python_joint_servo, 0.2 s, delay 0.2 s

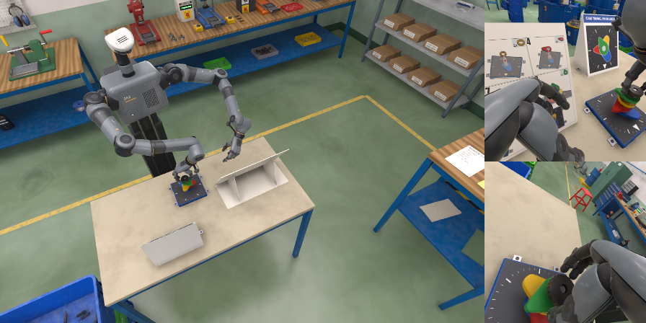R joints 76 14 -92 78 94 -103 -156, 457 1 132, -1 0 -100, -56 -83 0, 57, tips 17 10 124, 27 83 125, 6 83 125, -13 40 67. L joints 12 69 -26 100 112 -52 -5, 489 268 172, -36 -57 -74, -90 41 12, 43, tips 17 -6 123, 27 -87 125, 6 -43 75, -13 -40 67. Torso joints 813. Base. Camera 1440 -242 1415, -53 35 -77, 59 81 -4
right.servo_j([1.319, 0.246, -1.602, 1.359, 1.644, -1.794, -2.731])
right.gripper.move(0.057)
right.move_thumb(0.017, 0.010, 0.124)
right.move_index(0.027, 0.083, 0.125)
right.move_middle(0.006, 0.083, 0.125)
right.move_ring(-0.013, 0.040, 0.067)
left.servo_j([0.203, 1.213, -0.461, 1.739, 1.955, -0.916, -0.093])
left.gripper.move(0.043)
left.move_thumb(0.017, -0.006, 0.123)
left.move_index(0.027, -0.087, 0.125)
left.move_middle(0.006, -0.043, 0.075)
left.move_ring(-0.013, -0.040, 0.067)
torso.move(0.813)
base.move(0.000, 0.000, 0.000)

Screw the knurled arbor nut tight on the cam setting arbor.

right.servo_j([1.316, 0.234, -1.597, 1.334, 1.654, -1.802, -2.717])
right.gripper.move(0.047)
right.move_thumb(0.017, 0.015, 0.124)
right.move_index(0.027, 0.078, 0.125)
right.move_middle(0.006, 0.078, 0.125)
right.move_ring(-0.013, 0.040, 0.066)
left.servo_j([0.204, 1.213, -0.461, 1.740, 1.954, -0.915, -0.092])
left.gripper.move(0.042)
left.move_thumb(0.017, -0.005, 0.123)
left.move_index(0.028, -0.087, 0.125)
